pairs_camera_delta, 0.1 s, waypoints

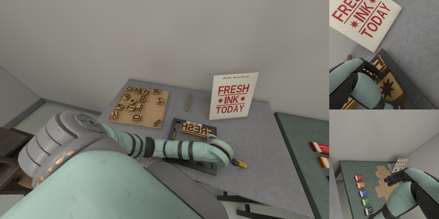R 473 -48 42, 2 62 78, 97 -21 14, 81, tips 13 -10 103, 18 89 104, 3 90 105. L 228 187 570, 3 62 78, -27 76 -59, 34, tips 12 -7 104, 13 -70 106, 6 -38 53. Base. Head 35 50. Camera 1473, -2 -62 -78

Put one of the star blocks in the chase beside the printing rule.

R: position x=+0 y=+0 z=+0 rotation rx=+0.0 ry=+0.1 rz=-0.3 | L: position x=+0 y=+0 z=+0 rotation rx=-0.1 ry=-0.4 rz=+0.1 grip=+5 thumb thumb_x=+0 thumb_y=+4 thumb_z=+0 index index_x=+0 index_y=-4 index_z=+0 middle middle_x=+0 middle_y=+1 middle_z=+4 | base forward=+0 left=+0 turn_left=+0.0 | head pan=-0.8 tilt=-0.6
